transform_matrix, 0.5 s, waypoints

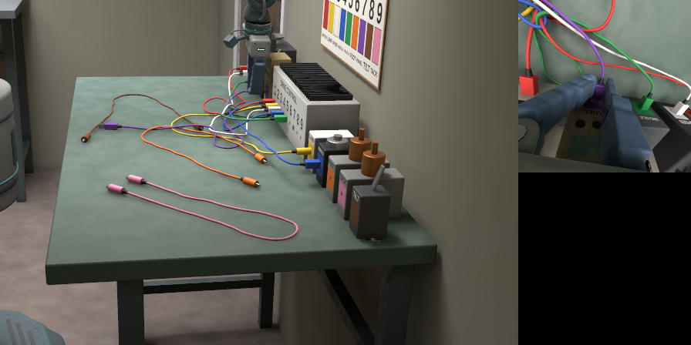R 734 -120 45, 4 14 -99, 27 95 15, 15. Base. Camera -40 -1741 520, 41 84 -36, 90 -43 4
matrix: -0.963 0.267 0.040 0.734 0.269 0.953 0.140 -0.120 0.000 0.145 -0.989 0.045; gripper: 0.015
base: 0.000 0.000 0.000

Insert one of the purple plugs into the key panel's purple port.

matrix: -0.963 0.265 0.045 0.751 0.269 0.953 0.139 -0.124 -0.006 0.146 -0.989 0.047; gripper: 0.000
